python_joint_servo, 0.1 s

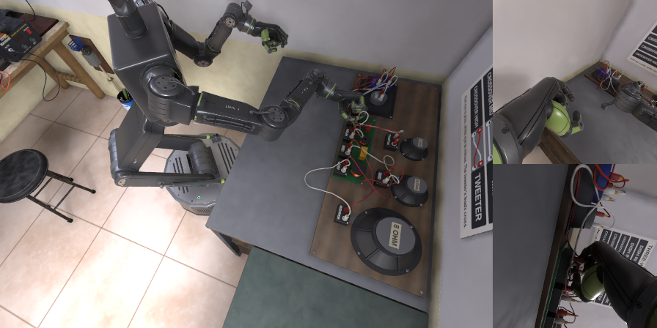R joints 68 27 -83 65 -2 -89 32, 646 -363 49, -2 -91 -41, 99 -7 12, 0, tips 12 36 105, 19 55 108, 7 45 63, -11 43 56, -22 42 51. L joints 29 11 -25 123 23 -82 74, 488 5 145, 18 -78 -60, -97 -25 2, 10, tips 17 -29 107, 18 -65 108, 6 -43 74, -10 -40 66, -22 -39 59. Torso joints 301. Base. Camera 135 -775 807, 8 46 -88, 94 -33 -9
right.servo_j([1.181, 0.477, -1.446, 1.141, -0.033, -1.547, 0.550])
right.gripper.move(0.000)
right.move_thumb(0.012, 0.036, 0.105)
right.move_index(0.019, 0.055, 0.108)
right.move_middle(0.007, 0.045, 0.063)
right.move_ring(-0.011, 0.043, 0.056)
right.move_little(-0.022, 0.042, 0.051)
left.servo_j([0.504, 0.183, -0.430, 2.155, 0.399, -1.438, 1.300])
left.gripper.move(0.010)
left.move_thumb(0.017, -0.029, 0.107)
left.move_index(0.018, -0.065, 0.108)
left.move_middle(0.006, -0.043, 0.074)
left.move_ring(-0.010, -0.040, 0.066)
left.move_little(-0.022, -0.039, 0.059)
torso.move(0.301)
base.move(0.000, 0.000, 0.000)

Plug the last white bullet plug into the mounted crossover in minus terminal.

right.servo_j([1.165, 0.468, -1.458, 1.124, -0.031, -1.535, 0.554])
right.move_thumb(0.020, 0.053, 0.095)
right.move_index(0.023, 0.038, 0.096)
right.move_ring(-0.010, 0.043, 0.056)
right.move_little(-0.021, 0.042, 0.051)
left.servo_j([0.507, 0.182, -0.430, 2.151, 0.399, -1.438, 1.299])
left.move_middle(0.006, -0.044, 0.074)
left.move_little(-0.021, -0.039, 0.059)
